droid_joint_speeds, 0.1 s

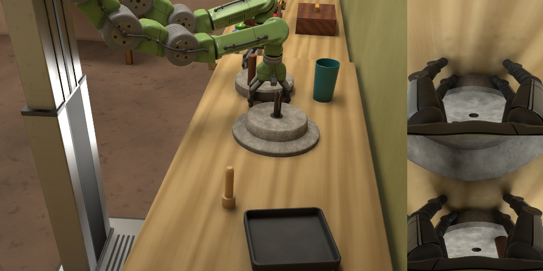R joints -27 33 21 42 150 113 -14, 573 94 951, -1 14 -99, -100 -9 0, 102, tips 18 -59 147, 18 59 147, -18 45 148, -18 -45 148. L joints 19 15 30 59 56 -134 -142, 552 330 952, 1 -11 -99, 100 8 0, 101, tips 18 59 146, 18 -58 147, -18 -44 148, -18 43 148. Torso joints 831. Base. Camera 482 -1227 1646, -8 84 -54, 100 9 -1

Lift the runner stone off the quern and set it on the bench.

[0.01, 0.00, -0.01, 0.00, 0.00, 0.00, -0.01, 0.19, 0.000, 0.000, 0.000, 0.000, 0.000, 0.000, 0.000, 0.021, 0.008, 0.000, -0.023, 0.007, 0.02, 0.00, 0.01, 0.00, 0.01, -0.01, -0.01, 0.19, 0.000, 0.000, 0.000, 0.000, 0.000, 0.000, 0.000, -0.034, 0.010, 0.000, 0.025, 0.006, 0.000, 0.000, 0.000, 0.00]
